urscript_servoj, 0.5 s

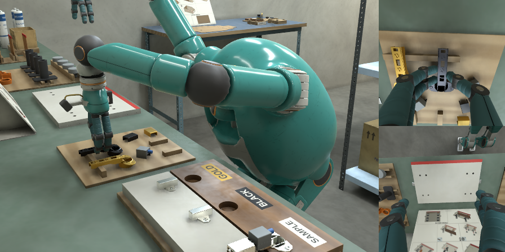R joints 28 147 13 60 -41 115 90, 422 -439 291, 0 0 -100, 0 100 0, 126, tips 0 -75 146, 12 74 147, -12 74 147. L joints 131 50 -75 83 -77 98 -29, 561 68 33, 0 0 -100, -3 -100 0, 15, tips 0 17 146, 12 -15 147, -12 -15 147. Torso joints 302. Base. Camera 867 1034 447, -47 -81 -35, -86 51 -2
servoj([0.4887, 2.5615, 0.2227, 1.0532, -0.7127, 2.0097, 1.5621]) # right
rq_move(0) # right
set_thumb([0.000, -0.075, 0.146]) # right
set_index([0.012, 0.074, 0.147]) # right
set_middle([-0.012, 0.074, 0.147]) # right
servoj([2.2951, 0.8684, -1.3161, 1.4435, -1.3352, 1.7079, -0.4989]) # left
rq_move(225) # left
set_thumb([0.000, 0.017, 0.146]) # left
set_index([0.012, -0.015, 0.147]) # left
set_middle([-0.012, -0.015, 0.147]) # left
set_torso([0.302])
set_base([0.000, 0.000, 0.0000])

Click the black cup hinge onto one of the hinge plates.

servoj([0.4900, 2.5611, 0.2224, 1.0541, -0.7131, 2.0098, 1.5625]) # right
servoj([2.3161, 0.8682, -1.3068, 1.4256, -1.3224, 1.7332, -0.5064]) # left
rq_move(255) # left
set_thumb([0.000, 0.002, 0.139]) # left
set_index([0.012, -0.004, 0.142]) # left
set_middle([-0.012, -0.003, 0.142]) # left
